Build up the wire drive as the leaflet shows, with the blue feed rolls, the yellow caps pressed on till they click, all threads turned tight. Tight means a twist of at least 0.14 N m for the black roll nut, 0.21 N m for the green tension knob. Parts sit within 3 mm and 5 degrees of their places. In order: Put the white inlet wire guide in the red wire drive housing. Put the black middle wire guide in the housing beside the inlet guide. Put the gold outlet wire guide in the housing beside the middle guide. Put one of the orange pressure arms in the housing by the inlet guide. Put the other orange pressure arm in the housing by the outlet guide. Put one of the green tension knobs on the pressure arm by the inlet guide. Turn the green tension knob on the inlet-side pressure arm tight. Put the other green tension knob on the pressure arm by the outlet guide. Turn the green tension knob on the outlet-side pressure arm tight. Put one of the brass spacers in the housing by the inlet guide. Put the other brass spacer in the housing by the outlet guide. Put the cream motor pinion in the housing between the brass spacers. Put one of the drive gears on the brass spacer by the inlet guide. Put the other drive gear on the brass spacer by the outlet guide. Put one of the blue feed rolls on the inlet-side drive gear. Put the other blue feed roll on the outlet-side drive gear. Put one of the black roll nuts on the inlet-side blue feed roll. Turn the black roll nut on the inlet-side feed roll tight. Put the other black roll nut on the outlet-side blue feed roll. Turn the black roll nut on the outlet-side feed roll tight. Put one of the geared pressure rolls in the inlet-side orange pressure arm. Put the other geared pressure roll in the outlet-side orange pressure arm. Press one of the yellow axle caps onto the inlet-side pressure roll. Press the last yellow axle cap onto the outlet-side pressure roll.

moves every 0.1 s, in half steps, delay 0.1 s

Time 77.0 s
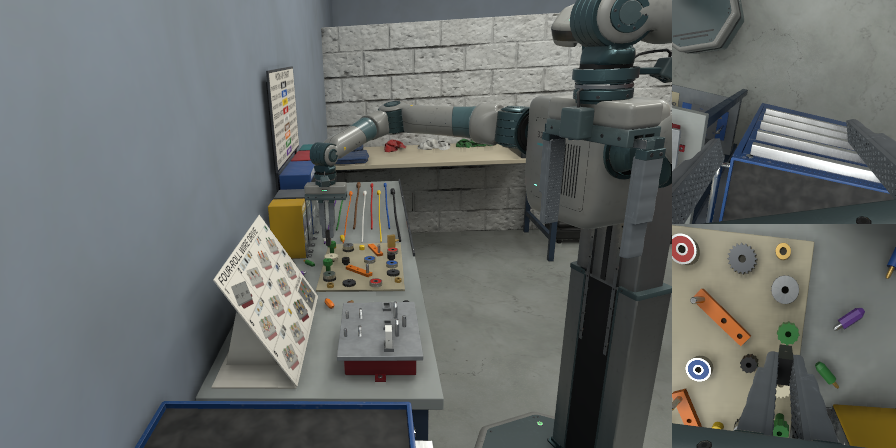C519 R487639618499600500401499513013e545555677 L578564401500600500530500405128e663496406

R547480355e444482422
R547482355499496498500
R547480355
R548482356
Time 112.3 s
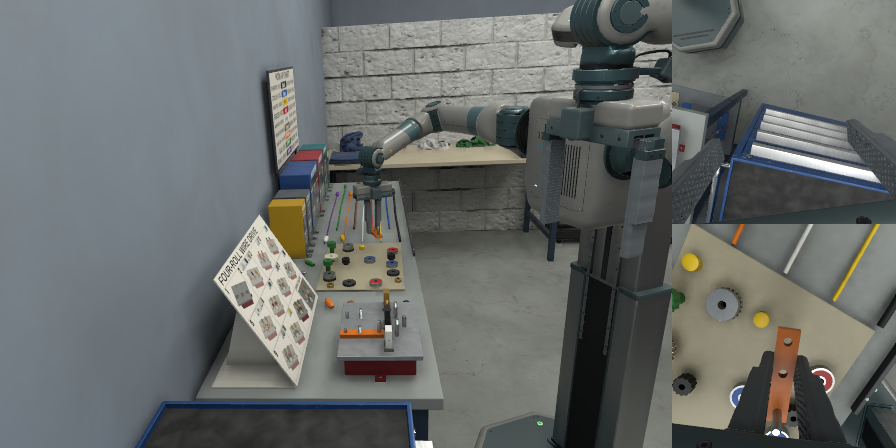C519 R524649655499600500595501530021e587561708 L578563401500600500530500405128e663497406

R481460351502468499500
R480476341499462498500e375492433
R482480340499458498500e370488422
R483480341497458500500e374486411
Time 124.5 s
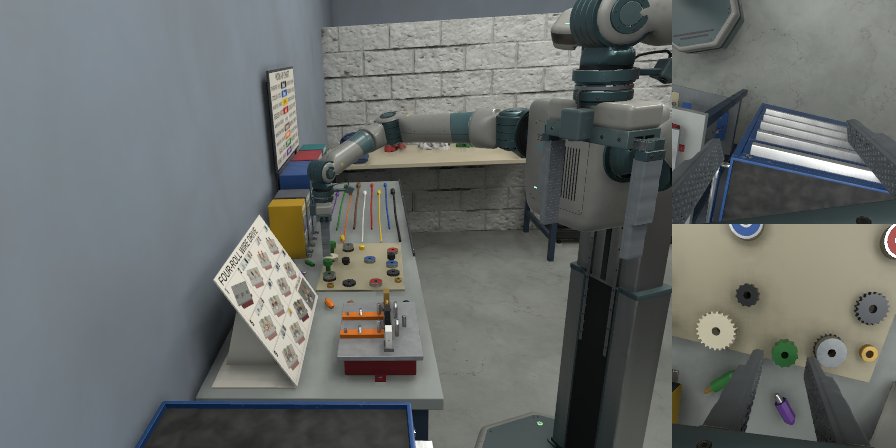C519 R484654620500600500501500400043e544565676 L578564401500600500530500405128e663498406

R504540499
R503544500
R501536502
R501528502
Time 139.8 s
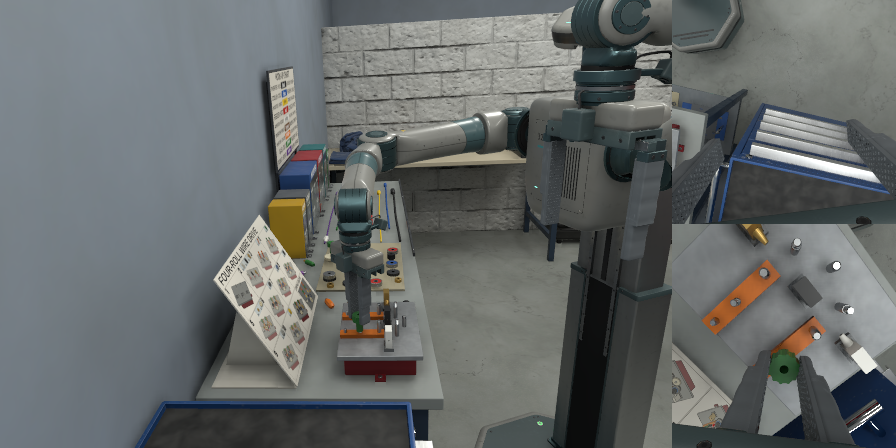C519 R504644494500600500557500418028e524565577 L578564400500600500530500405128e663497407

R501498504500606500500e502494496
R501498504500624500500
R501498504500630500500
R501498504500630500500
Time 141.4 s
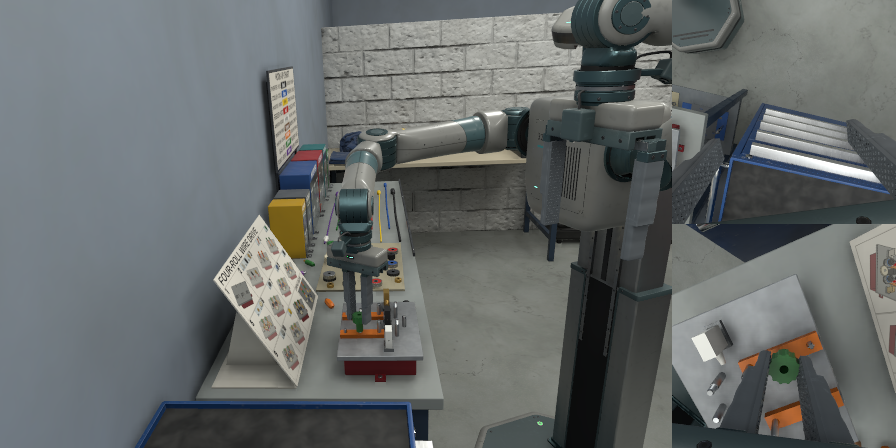C519 R504644494500600500430500572028e524563577 L578564400500600500530500405128e663497407

R501498504500632500500
R501498504500632500500
R501498504500632500500
R501498504500630500500
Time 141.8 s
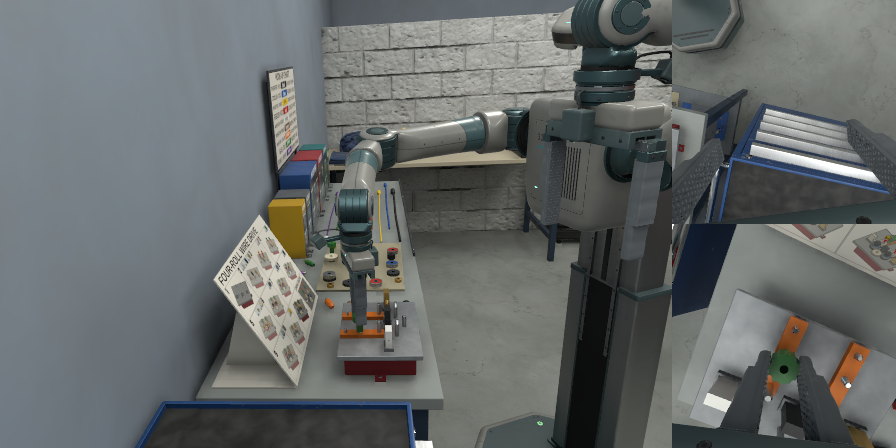C519 R504645494500600500500500600028e524563577 L578564400500600500530500405128e663497407

R501498504500630500500
R501498504500632500500
R501498504500632500500e502494490
R501498504500630500500
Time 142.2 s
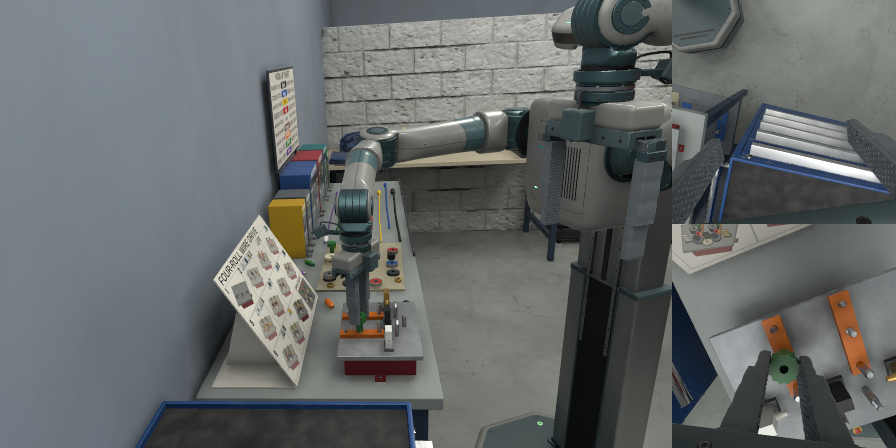C519 R504645494500600500570500572028e524562576 L578564400500600500530500405128e663497407

R501498504500604500500
R501498504500562500500
R501498504500526500500
hold
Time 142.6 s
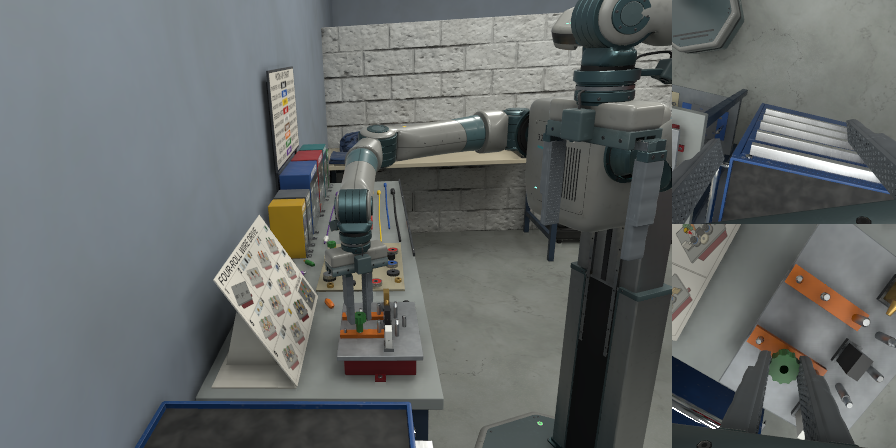C519 R504645494500600500594500533028e524561576 L578564400500600500530500405128e663497407

hold
hold
R501498504500500500510
R501498504500500500508
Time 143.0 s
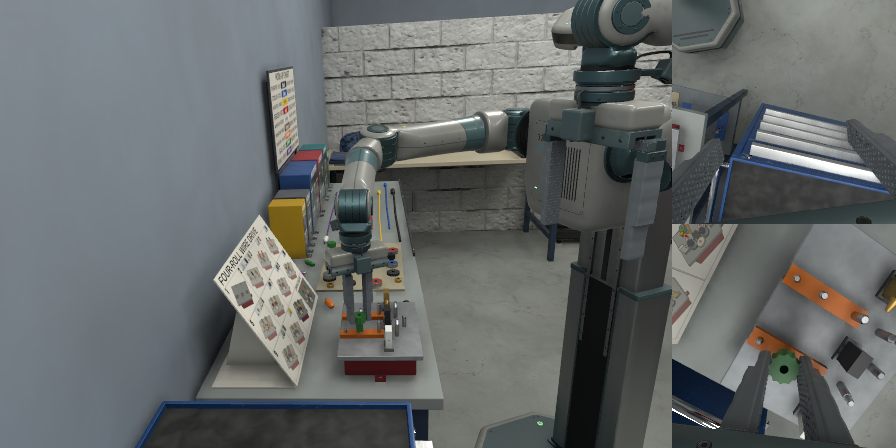C519 R504645495500600500595500532038e524561576 L578564400500600500530500405128e663497407

R503498503500490500500
R503498503498450501500
R503498500498408501500
R501498502500378500500
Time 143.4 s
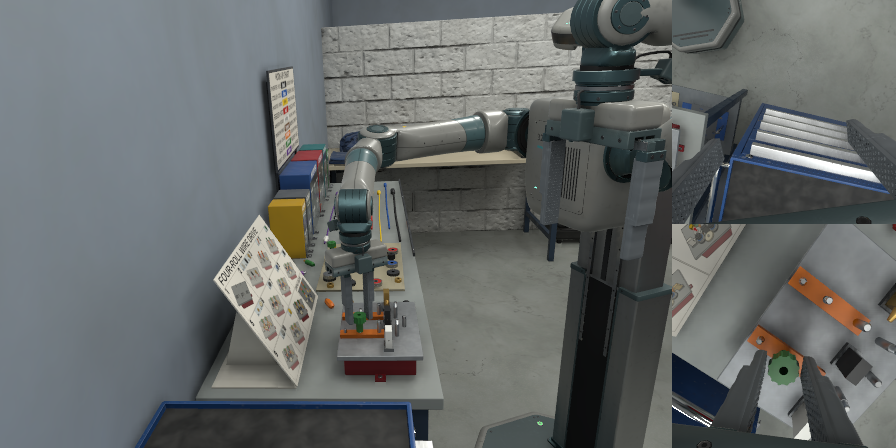C519 R504645495500600500585500553036e524561577 L578564400500600500530500405128e663497407

R503498503500368500500
R503498503500364500500
R503498503500364500500
R501498502500364500500
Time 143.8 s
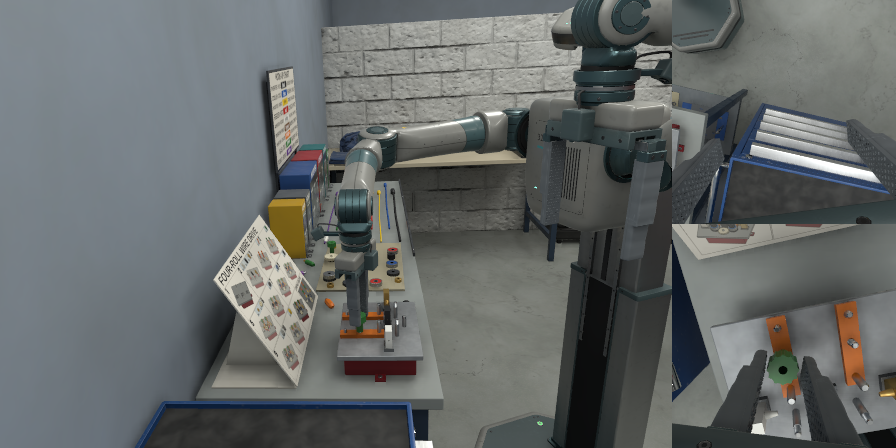C519 R504645495500600500522500598036e524562577 L578564400500600500530500405128e663497407

R501496502500364500500
R501496502500364500500
R503496503500362500500
R503498503500362500500
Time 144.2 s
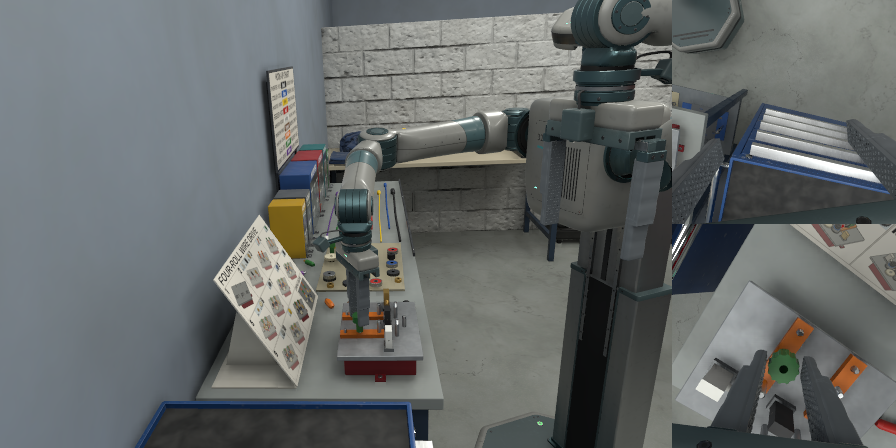C519 R504644494500600501445499583036e524563576 L578564400500600500530500405128e663497407

R501498504499364498500
R501498504499364498500
R501498504499364498500
R503498503498364501500
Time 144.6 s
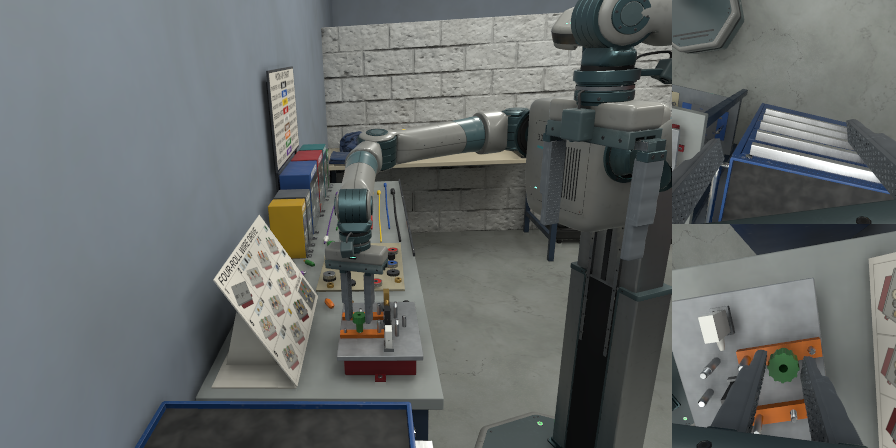C519 R504644495500600500402500518036e524564577 L578564400500600500530500405128e663497407

R501498502498364501500
R501498502500364500500
R501498502500362500500
R503498503500362500500
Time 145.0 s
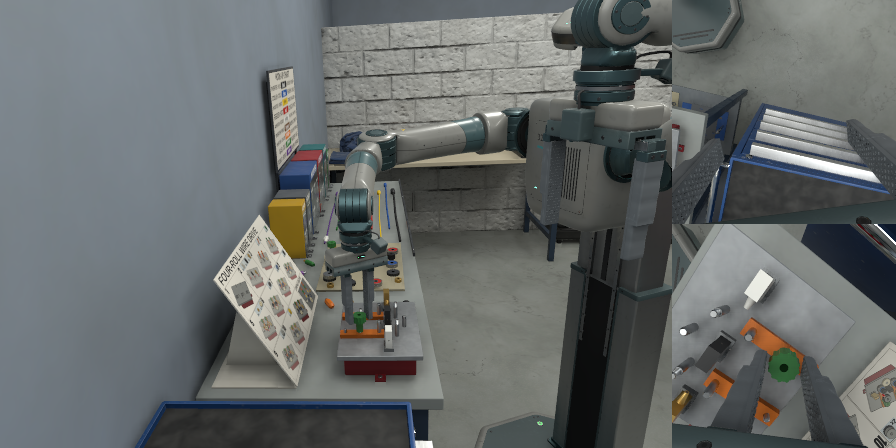C519 R504644495500600500419500441036e524564577 L578564400500600500530500405128e663497407

R503498503500364500500
R503498503500364500500
R503498503500364500500e502498490
R501498502500364500500
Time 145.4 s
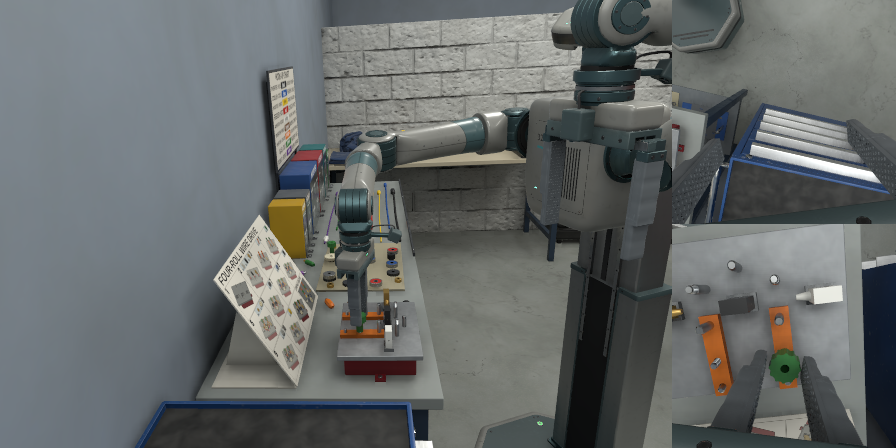C519 R505645495500600500486500401036e524565577 L578564400500600500530500405128e663497407

R501498502500364500500
R503498503500364500500
R503498503500374500500
R501498504500412500500
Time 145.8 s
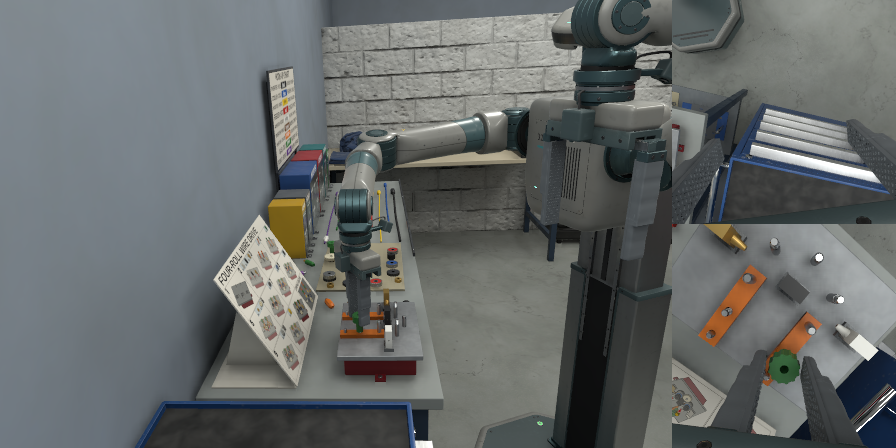C519 R505644495500600500561500421036e524564577 L578564400500600500530500405128e663497407

R501498504500454500500
hold
R501498502
hold
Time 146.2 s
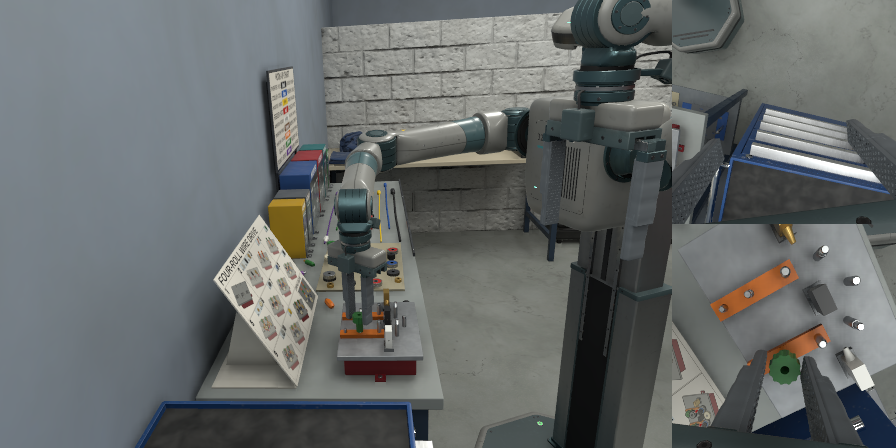C519 R504645495500600500576500435036e524564577 L578564400500600500530500405128e663497407

R501498502500500500464
hold
hold
hold
R501498504498510501500
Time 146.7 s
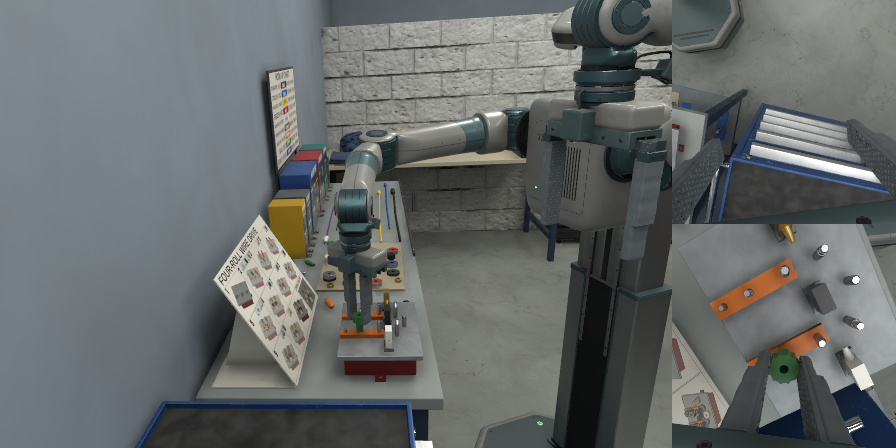C519 R504645494500600500576500435028e524564577 L578564400500600500530500405128e663497407

R501498504498548501500
R501498504500588500500
R501498504500618500500
R501498504500628500500
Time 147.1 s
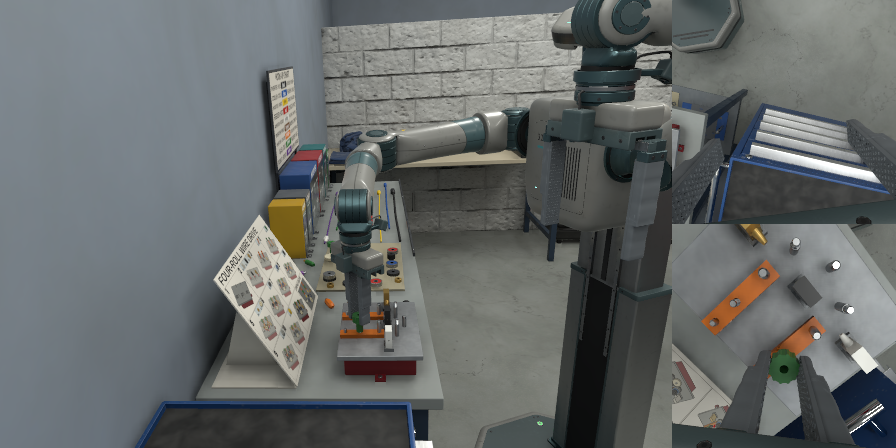C519 R504645494500600500544500410028e524564577 L578564400500600500530500405128e663497407

R501498504500630500500
R501498504500630500500
R501498504500632500500
R501498504500632500500
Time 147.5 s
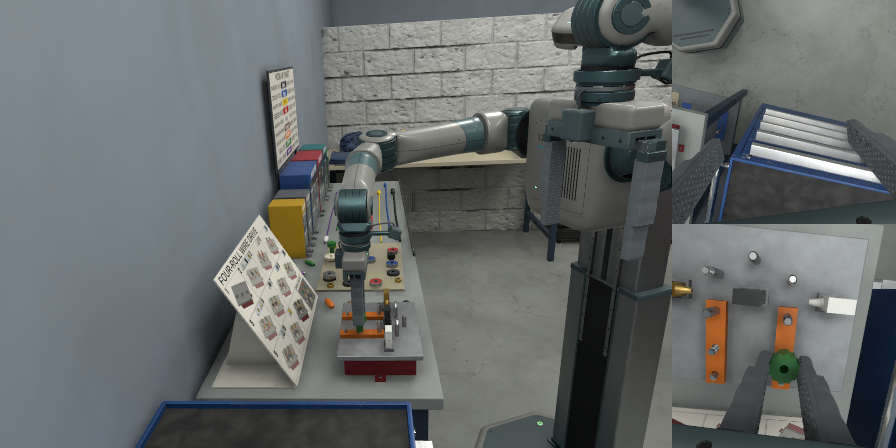C519 R504645494500600500469500405028e524565577 L578564400500600500530500405128e663497407

R501498504500632500500
R501498504500630500500e502494493
R501498504500630500500
R501498504500630500500
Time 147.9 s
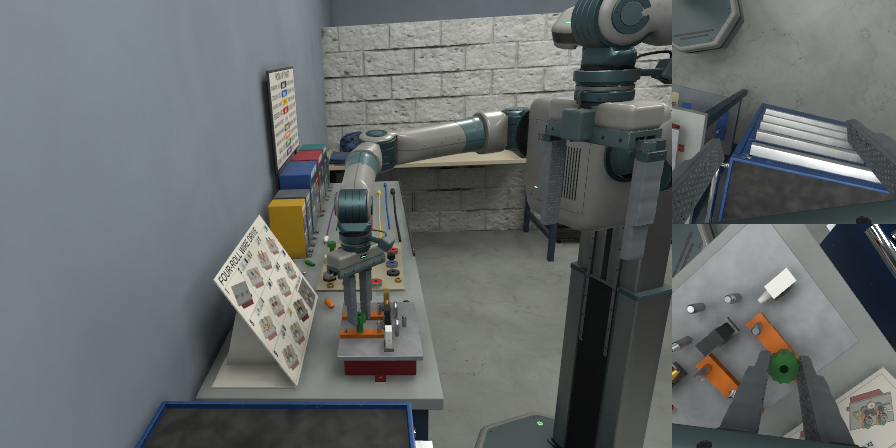C519 R504645494500600500411500454028e524564577 L578564400500600500530500405128e663497406

R501498504500632500500
R501498504500632500500
R501498504500632500500
R501498504500632500500
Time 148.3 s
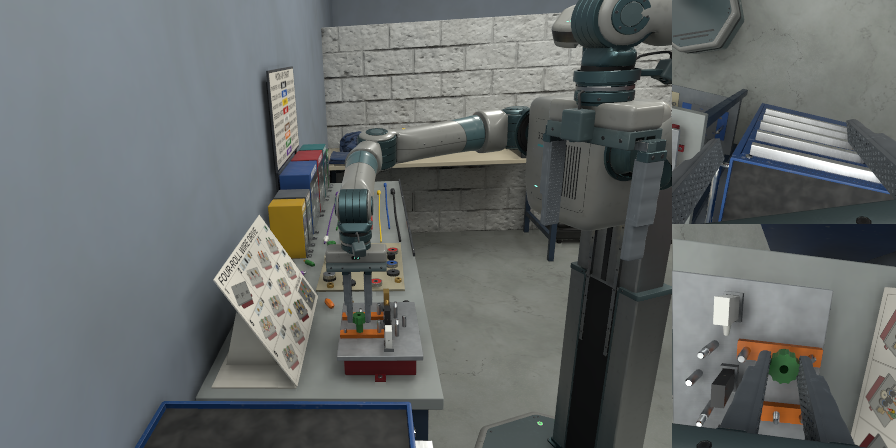C519 R504645494500600500404500529028e524563577 L578564400500600500530500405128e663497406

R501498504500630500500
R501498504500630500500
R501498504500630500500
R501498504500632500500
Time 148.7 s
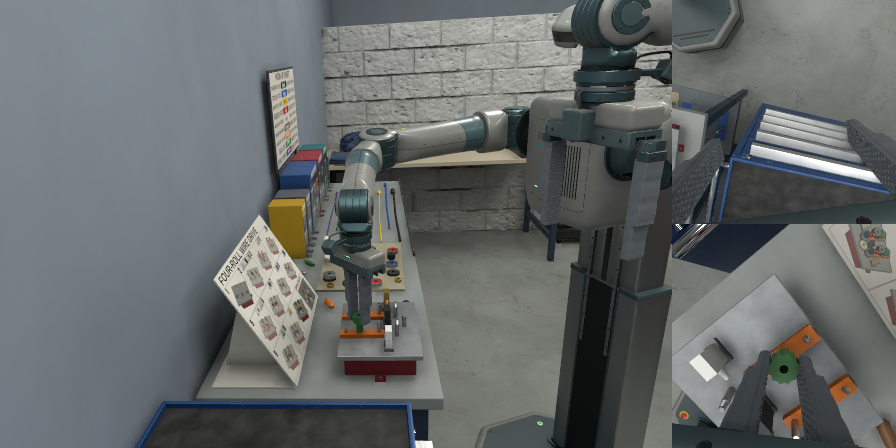C519 R504645494500600500451500587028e524563577 L578564400500600500530500405128e663497406

R501498504500632500500
R501498504500632500500
R501498504500630500500e502496490
R501498504500630500500
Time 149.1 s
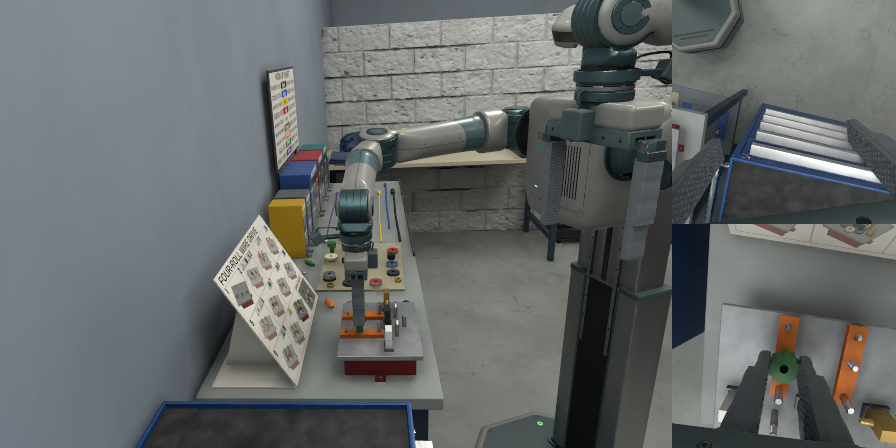C519 R504645494500600500527500596028e524563577 L578564400500600500530500405128e663497406

R501498504500630500500
R501498504500622500500
R501498504500584500500
R501498504500544500500
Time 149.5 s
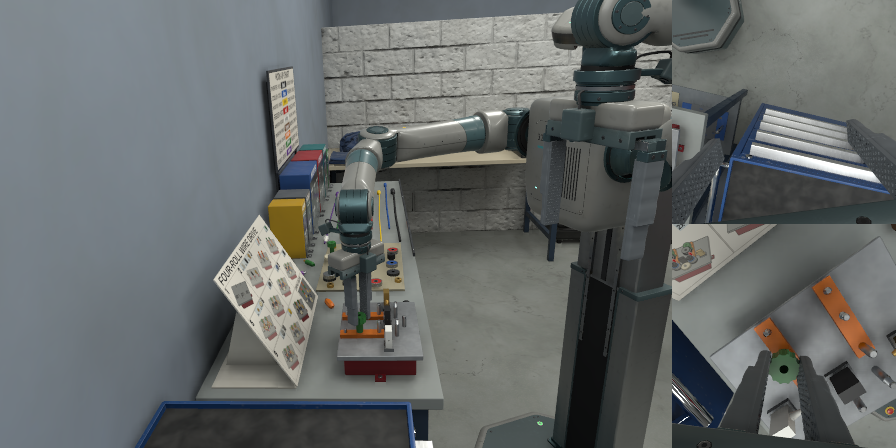C519 R504645494500600500582500557028e524562576 L578564400500600500530500405128e663497407

hold
hold
hold
R501498504500500500510
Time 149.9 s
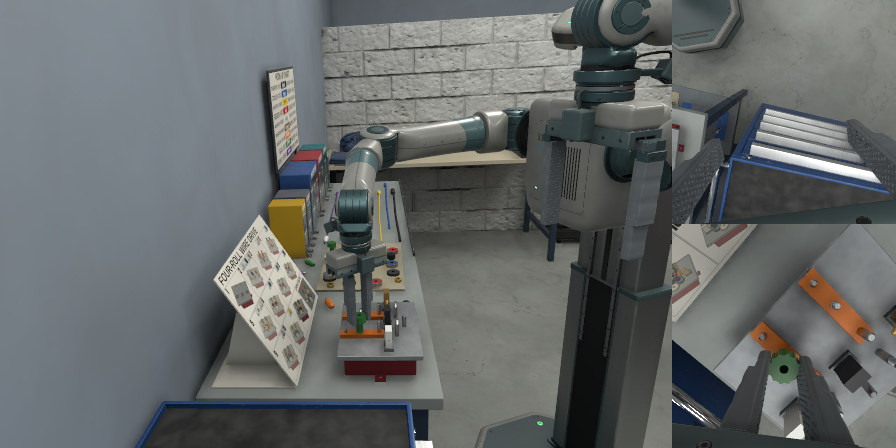C519 R504645494500600500586500552028e524562576 L578564400500600500530500405128e663497407

R501498504500500500508
hold
R503498503500472500500
R504498502500430500500
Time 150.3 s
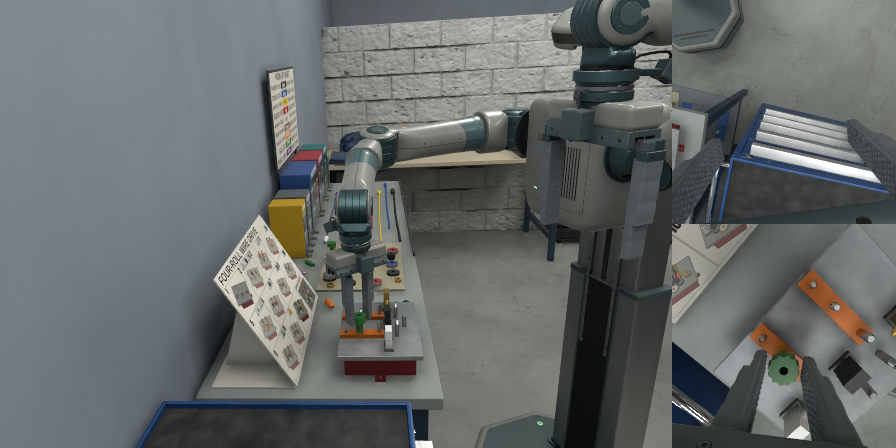C519 R504645495500600500584500554036e524562576 L578564400500600500530500405128e663497407

R503498500500392500500
R501498502499374498500
R500498503499368498500
R501498504500366500500
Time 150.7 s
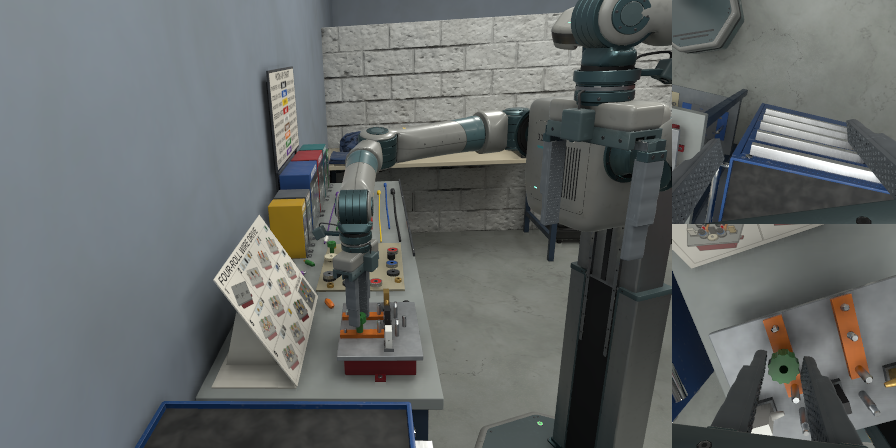C519 R504645495500600500532500595036e524563576 L578564400500600500530500405128e663497407

R503498503498366501500
R503496503498366501500
R503498503500368500500
R503498503500368500500
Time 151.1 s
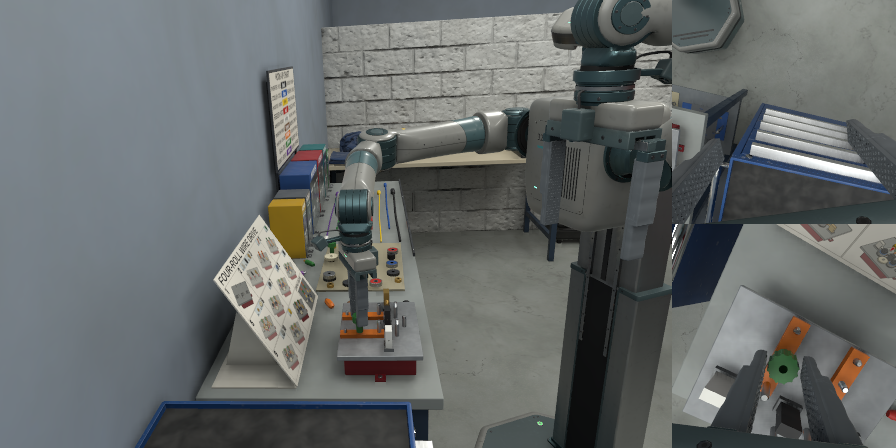C519 R504645495500600500455500589036e524563577 L578564400500600500530500405128e663497407

R503498503500368500500
R501498502500366500500
R501498502500366500500
R501498502500366500500
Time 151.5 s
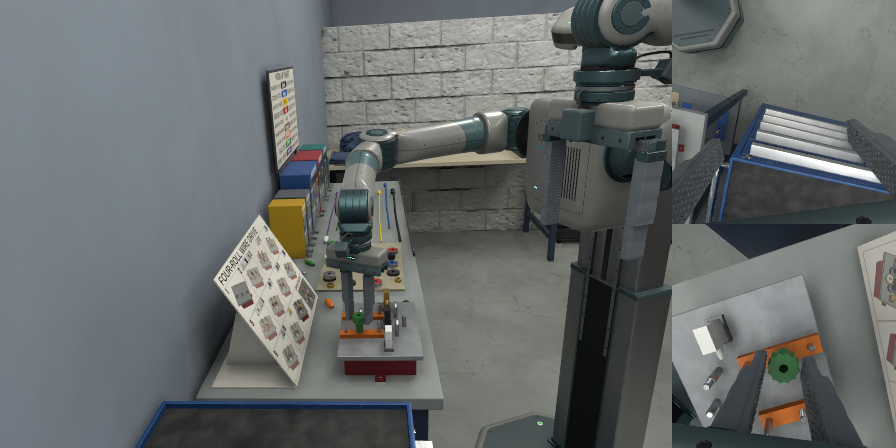C519 R504645495500600500405500532036e524564577 L578564400500600500530500405128e663497407

R503498503500368500500
R501498504500368500500
R501498504500368500500
R503498503499366498500
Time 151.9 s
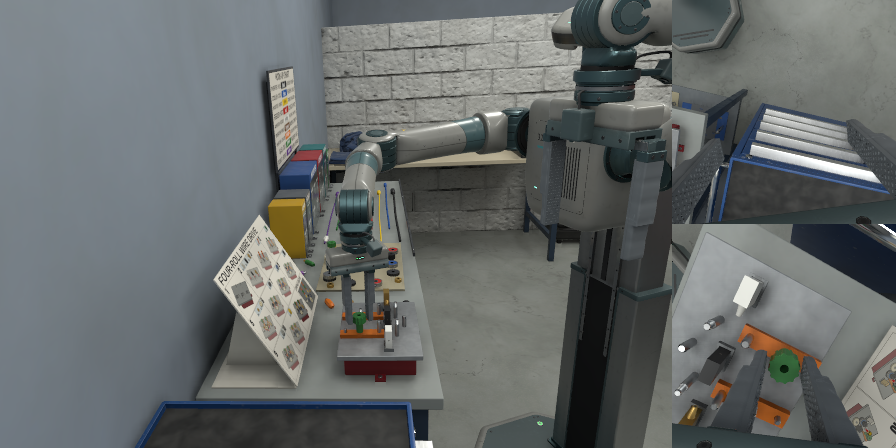C519 R504645495500600500410500456036e524564577 L578564400500600500530500405128e663497407

R501498502500366500500
R501498502500366500500
R501498502500368500500
R503498503500368500500e502498493
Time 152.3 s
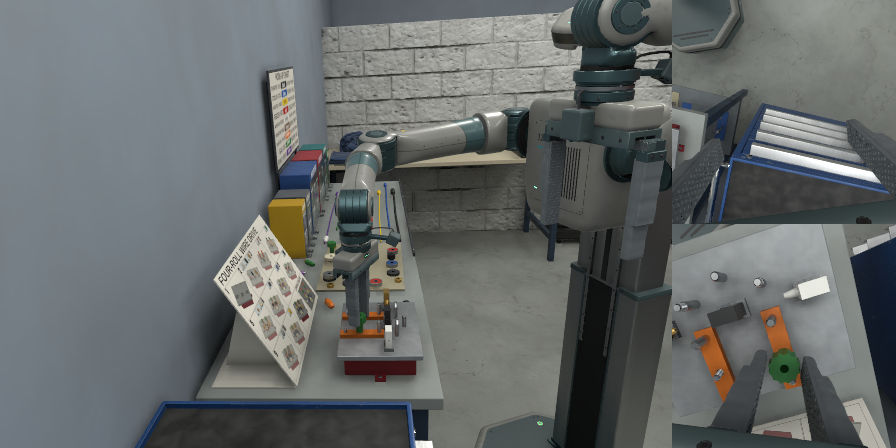C519 R504645494500600500468500405036e524565577 L578564400500600500530500405128e663497407

R503498503500368500500
R501496504500366500500
R501498504500394500500
R503498503500436500500
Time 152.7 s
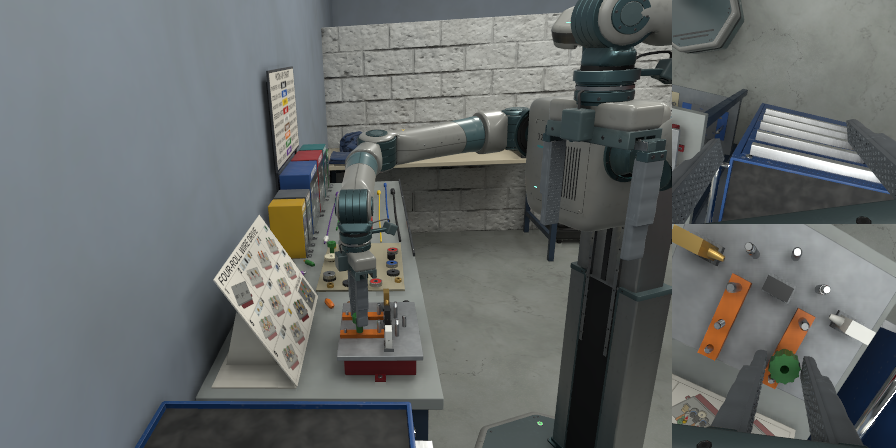C519 R504645495500600500542500409036e524564577 L578564400500600500530500405128e663497407

hold
hold
hold
R500498503500500500464
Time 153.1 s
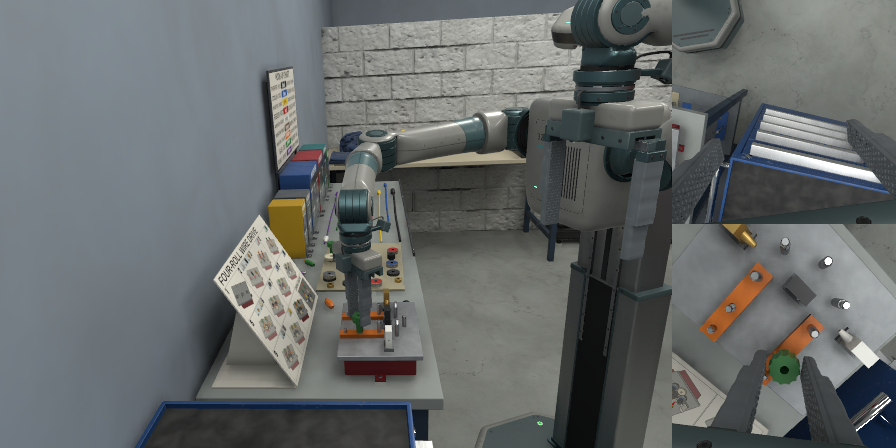C519 R505645495500600500552500415036e524564577 L578564400500600500530500405128e663497407

hold
hold
hold
hold
R501498504500528500500
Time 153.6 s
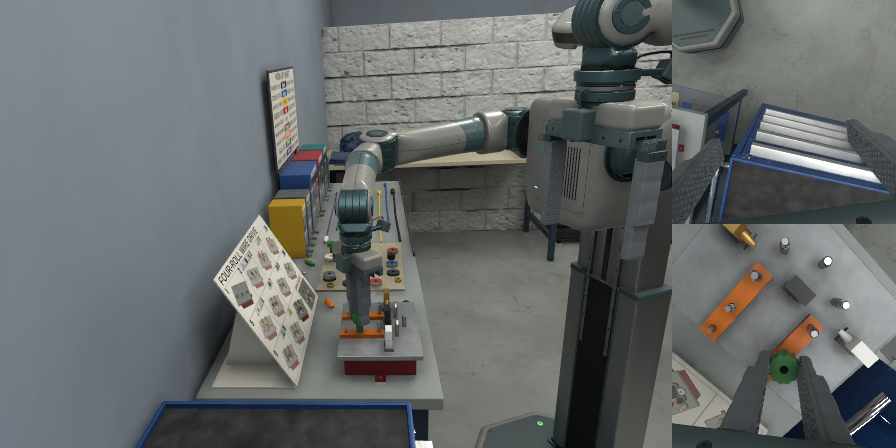C519 R505645494500600500552500415028e524564577 L578564400500600500530500405128e663497407

R501498504500568500500
R501498504500606500500
R501498504500624500500
R501498504500630500500
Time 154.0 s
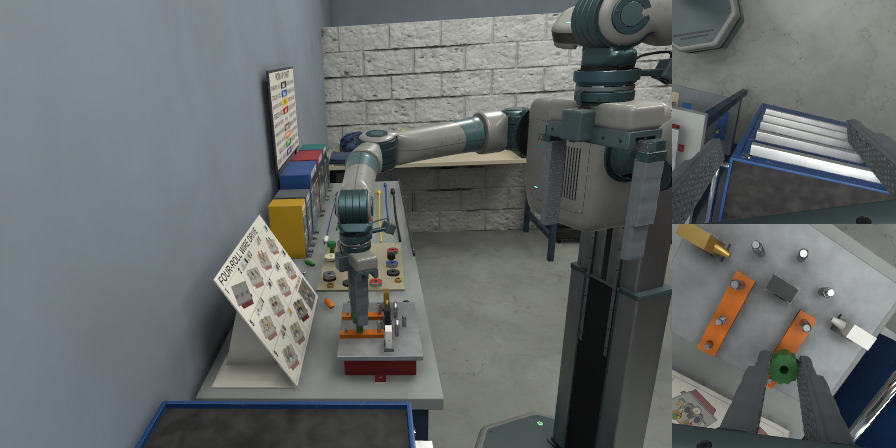C519 R505645494500600500514500401028e524564577 L578564400500600500530500405128e663497407

R501498504500632500500
R501498504500632500500
R501498504500632500500
R501498504500630500500
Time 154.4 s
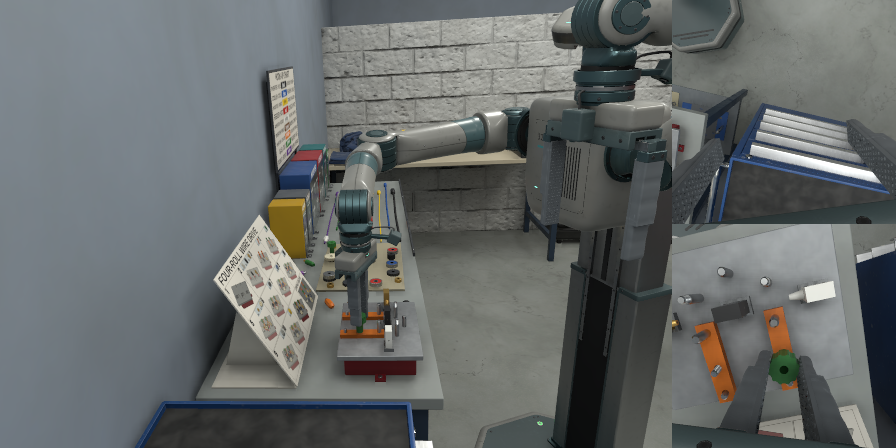C519 R505645494500600500441500419028e524564577 L578564400500600500530500405128e663497407

R501498504500632500500
R501498504500632500500e502498493
R501498504500632500500
R501498504500630500500
